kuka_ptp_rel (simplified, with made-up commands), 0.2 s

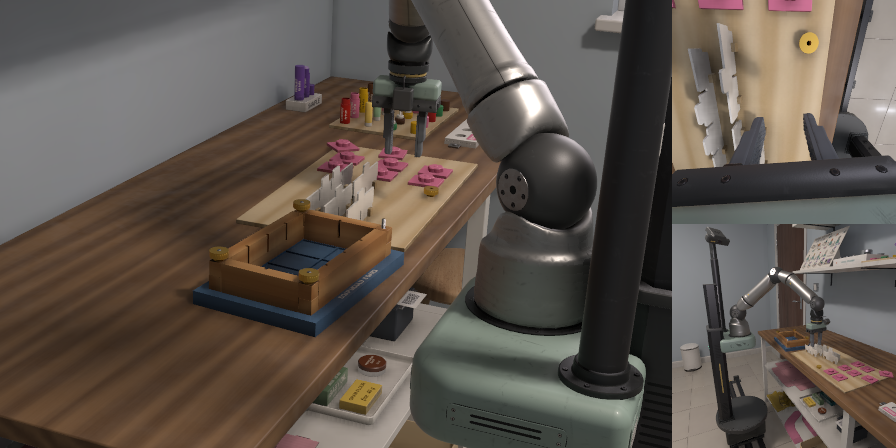R joints 33 45 -35 85 28 59 7, 378 -485 117, 0 0 -100, -99 -14 0, 42. Torso joints 502. Base. Camera -169 1185 639, 35 -87 -36, -92 -38 4

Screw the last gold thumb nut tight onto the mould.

PTP_REL {A1 7.55, A2 2.60, A3 4.91, A4 -7.23, A5 -3.44, A6 2.33, A7 -19.19}
